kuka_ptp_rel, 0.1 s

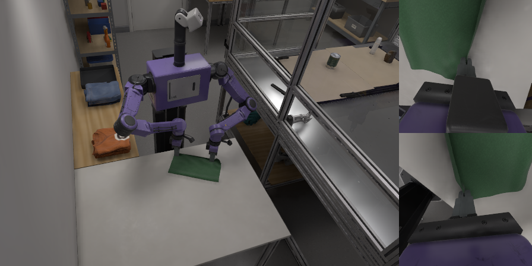R joints 87 32 57 132 32 87 25, 295 -99 14, 13 -8 -99, 83 -54 16, 2. L joints 39 37 114 115 -101 -107 -22, 412 83 14, 13 -8 -99, -83 54 -15, 2. Torso joints 756. Base. Camera 1357 -528 1329, -63 34 -70, 41 91 7

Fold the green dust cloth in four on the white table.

R: PTP_REL {A1 0.07, A2 0.00, A3 0.08, A4 0.00, A5 0.12, A6 0.03, A7 -0.07}
R: GRIP(0.0)
L: PTP_REL {A1 0.08, A2 -0.06, A3 0.01, A4 -0.04, A5 0.10, A6 -0.09, A7 0.04}
L: GRIP(0.0)
